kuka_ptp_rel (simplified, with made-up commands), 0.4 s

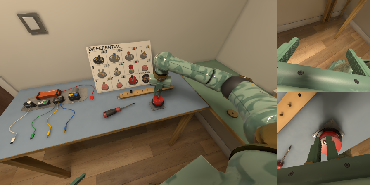R joints 64 55 -56 100 111 -119 -65, 497 -329 880, 1 1 -100, -61 -79 -1, 13. L joints -16 44 -32 113 82 -19 126, 290 134 698, 45 -73 -52, -82 -57 9, 110. Torso joints 286. Base. Camera 159 -37 1324, 63 -32 -71, -45 -89 0

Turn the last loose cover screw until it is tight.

R: PTP_REL {A1 -4.67, A2 -2.77, A3 7.00, A4 0.10, A5 0.08, A6 -5.70, A7 -48.60}
L: PTP_REL {A1 0.00, A2 -0.01, A3 -0.03, A4 -0.02, A5 0.02, A6 0.03, A7 -0.05}
